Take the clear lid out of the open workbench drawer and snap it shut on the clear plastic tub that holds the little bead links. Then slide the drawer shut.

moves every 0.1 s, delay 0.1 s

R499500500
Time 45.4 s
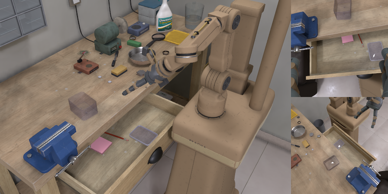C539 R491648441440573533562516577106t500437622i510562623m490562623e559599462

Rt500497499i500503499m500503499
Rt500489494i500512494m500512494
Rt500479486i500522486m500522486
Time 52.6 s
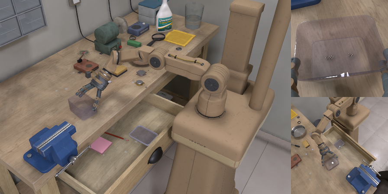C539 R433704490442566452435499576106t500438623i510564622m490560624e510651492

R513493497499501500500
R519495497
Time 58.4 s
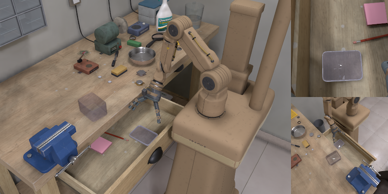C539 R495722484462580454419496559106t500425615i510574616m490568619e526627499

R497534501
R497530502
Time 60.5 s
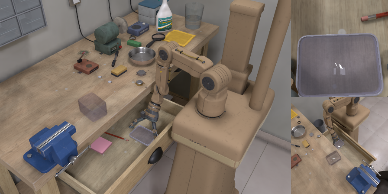C539 R493752487463581455419496559106t500436621i510568620m490567620e520653505

Ri500489504m500490503
Rt500496499i500501500m500500501
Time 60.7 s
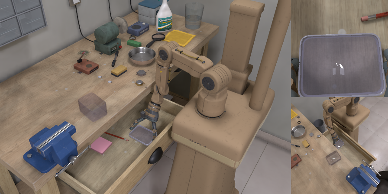C539 R493752487463581455419496559106t500438621i510561623m490566621e520653505

Rt500502502i500499500m500496502
Rt500509504i500495502m500492504
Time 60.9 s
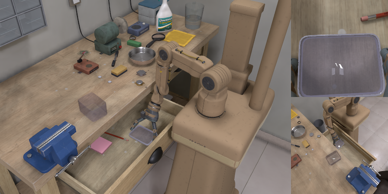C539 R493752487463581455419496559106t500436621i510562623m490566621e520653505

Rm500491503
Rt500515505i500489504m500484506
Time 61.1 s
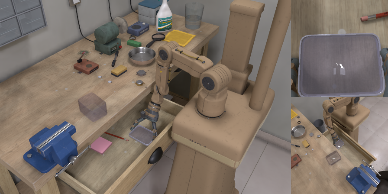C539 R493752487463581455419496559106t500439622i510558624m490566621e520653505

Ri500491503m500483506
hold
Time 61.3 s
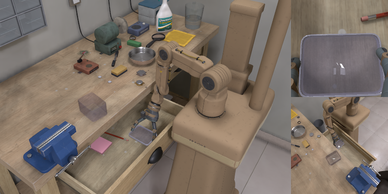C539 R493752487463581455419496559105t500440623i510552626m490566621e520653505

R499501499t500512503m500482506
R499500499
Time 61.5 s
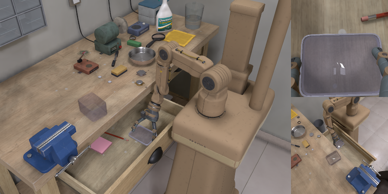C539 R493752487463581455419496558104t500440623i510550627m490566621e520653505

R501492498i500499500m500481506
R503482496
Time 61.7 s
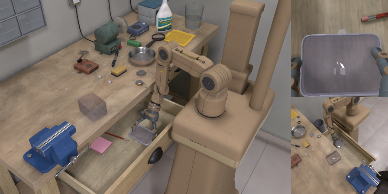C539 R494750486463581455419496559103t500440623i510549627m490566621e521651505

R504471494
R504462492
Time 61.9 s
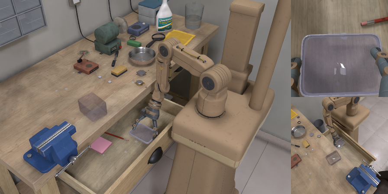C539 R495744485463581455419496559103t500440623i510549627m490566621e521645504

R501455489500501501500
R496451487
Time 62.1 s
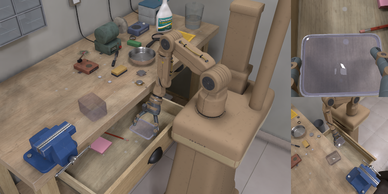C539 R495734483462581456420495559103t500440623i510549627m490566621e523635501

R493450486499502500500
R493450486t500511503m500480506
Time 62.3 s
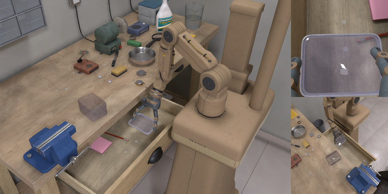C539 R494723480461581457421495561103t500440623i510549627m490566621e525625496

R492450486499501500500
R490451487500502500500
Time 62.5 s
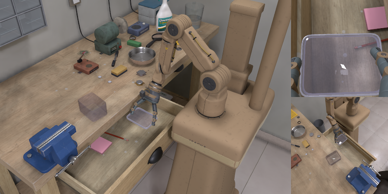C539 R492711478461581457421495561103t500440623i510549627m490566621e529616489

R484453488499502500500
R476456491499502500500
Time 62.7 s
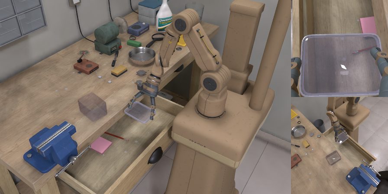C539 R489701475460582458422495563103t500440623i510549627m490566621e534609482

R465464497499503500500
R456474503499504501500
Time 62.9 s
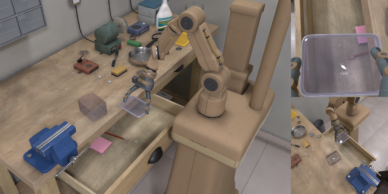C539 R482692474460582459424495564103t500440623i510549627m490566621e535607479

R451486507499504501500
R448495510500503501500
